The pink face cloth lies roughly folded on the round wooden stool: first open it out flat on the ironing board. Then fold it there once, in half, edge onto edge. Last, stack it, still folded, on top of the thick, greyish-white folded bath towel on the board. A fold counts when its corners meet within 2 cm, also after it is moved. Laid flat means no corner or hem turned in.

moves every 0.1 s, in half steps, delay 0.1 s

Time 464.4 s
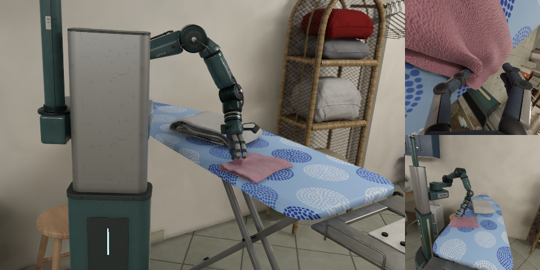C517 R533612569510584447517446418052t500489622i510556623m490556623e491519595

R498494517
R496492518502498499500
R496490518503496500500
R495488519504494502500
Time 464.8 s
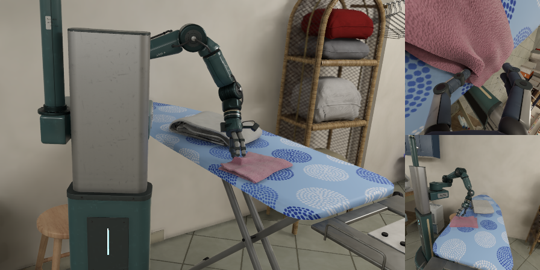C517 R533611572511584447518446418052t500489622i510556623m490556623e490518597

R494482522507490502500
R494478525508488501500
R494480522508488501500
R495484519507490502500
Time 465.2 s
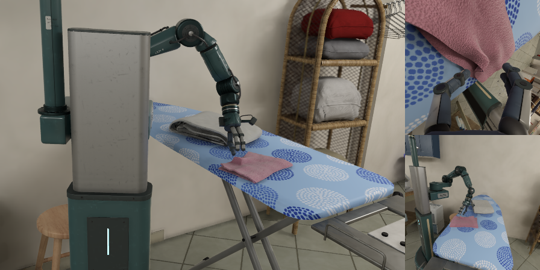C517 R531607578514587452525450417052t500489622i510556623m490556623e486513599

R497490510504494502500
hold
R499500498
hold
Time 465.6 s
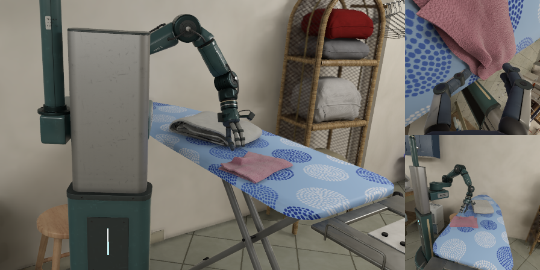C517 R531605581515588455529453417052t500489622i510556623m490556623e485512599

R499498498501498502500t500487501i500481500m500481500
R502494499505492504500t500464500i500489500m500490500
R503488498509484505500t500461499i500500499m500500499
R505480496513470507500
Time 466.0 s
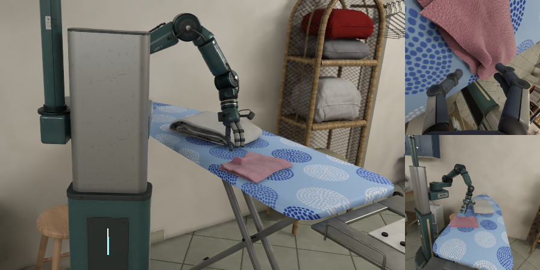C517 R531604581516590459535457417070t500461624i510545623m490546624e485509597

R506474495517458512500i500506500
R508472494521450517500
R508472494522444519500t500498500m500501500
R509476495516440518500e505472471
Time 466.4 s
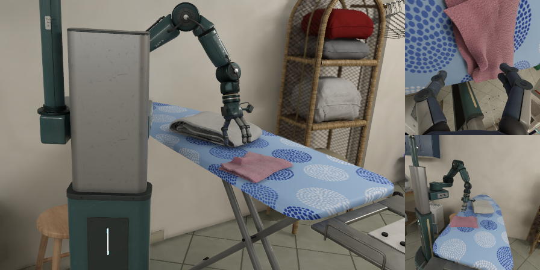C517 R533599580517596476563471428088t500448622i510551623m490551623e485503593

R508482497511436517500e510486477
R504488499506434518500e517490482
R504494502502434516500e519494488
R504496502501436514500
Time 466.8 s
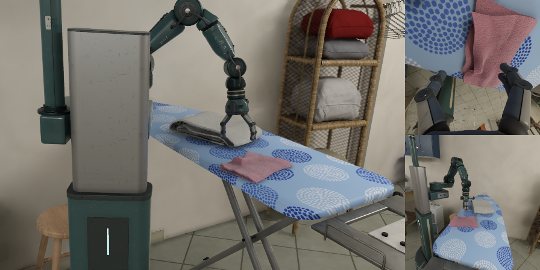C517 R534596580511599491594487470089t500447622i510551623m490551623e488498587

R504498502503436513500
R501498502504434512500
R501496502503436510500
R503496500503440510500
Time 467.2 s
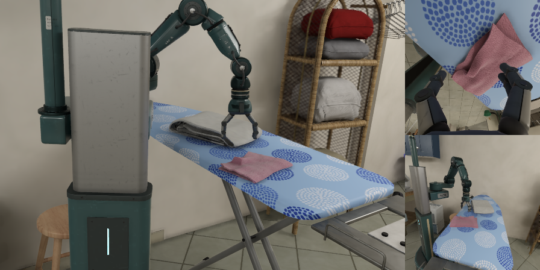C517 R535595581505600496599495512089t500447622i510551623m490551623e491498585

R503498500505448509500
R501498502504462505500
R500498500502474503500
R499498498501486502500
